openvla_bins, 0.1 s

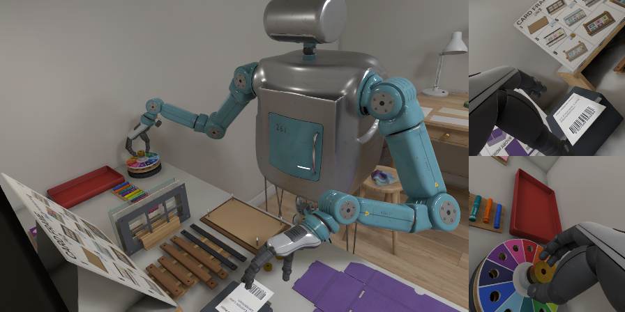R -423 -19 1374, 8 88 47, -96 19 -19, 39, tips 15 20 125, 24 74 125, 6 74 125. L 73 268 668, -35 92 20, 80 17 58, 96, tips 15 12 123, 21 -106 124, 4 -106 125. Base. Camera 1496, -8 -89 -46

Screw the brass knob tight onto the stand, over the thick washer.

128 128 128 125 91 109 104 128 128 128 128 128 128 128 128 128 128 128 128 128 128 128 255 128 128 128 128 128 128 128 128 128 128 128 128
